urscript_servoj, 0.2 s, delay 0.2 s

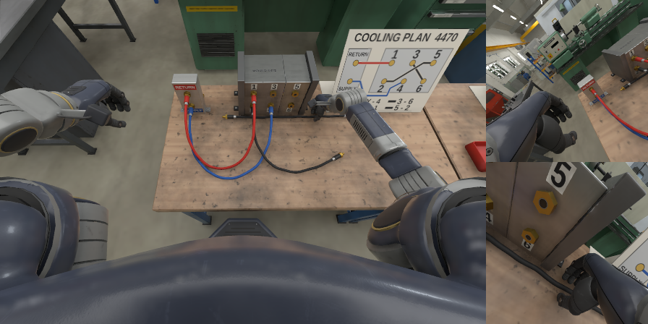R joints 54 51 -81 66 41 -46 16, 604 -314 875, 0 0 -100, 100 1 0, 26, tips 15 27 124, 21 67 125, 4 68 126, -12 68 121, -28 70 109. L joints 104 95 -81 137 68 -53 44, 383 300 1154, 20 0 -98, -98 -1 -20, 26, tips 15 -26 124, 21 -67 125, 4 -67 125, -13 -68 121, -27 -70 109. Torso joints 683. Base. Head 0 66. Camera 92 0 1520, 41 0 -91, 0 -100 0
servoj([0.9399, 0.8881, -1.4052, 1.1605, 0.7149, -0.8074, 0.2789]) # right
rq_move(186) # right
set_thumb([0.015, 0.027, 0.124]) # right
set_index([0.021, 0.067, 0.125]) # right
set_middle([0.004, 0.068, 0.126]) # right
set_ring([-0.012, 0.068, 0.121]) # right
set_little([-0.028, 0.070, 0.109]) # right
servoj([1.8190, 1.6572, -1.4215, 2.3894, 1.1926, -0.9251, 0.7662]) # left
rq_move(186) # left
set_thumb([0.015, -0.026, 0.124]) # left
set_index([0.021, -0.067, 0.125]) # left
set_middle([0.004, -0.067, 0.125]) # left
set_ring([-0.013, -0.068, 0.121]) # left
set_little([-0.027, -0.070, 0.109]) # left
set_torso([0.683])
set_base([0.000, 0.000, 0.0000])
set_head([0.0003, 1.1502])

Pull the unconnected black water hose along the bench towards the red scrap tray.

servoj([0.9366, 0.8853, -1.4046, 1.1500, 0.7152, -0.7995, 0.2744]) # right
rq_move(192) # right
set_thumb([0.015, 0.028, 0.124]) # right
set_index([0.021, 0.065, 0.125]) # right
set_middle([0.004, 0.065, 0.126]) # right
set_ring([-0.012, 0.066, 0.121]) # right
set_little([-0.028, 0.067, 0.109]) # right
servoj([1.8149, 1.6573, -1.4226, 2.3877, 1.1906, -0.9261, 0.7686]) # left
rq_move(187) # left
set_ring([-0.012, -0.068, 0.121]) # left
set_base([0.000, 0.000, 0.0002])
set_head([0.0006, 1.1492])
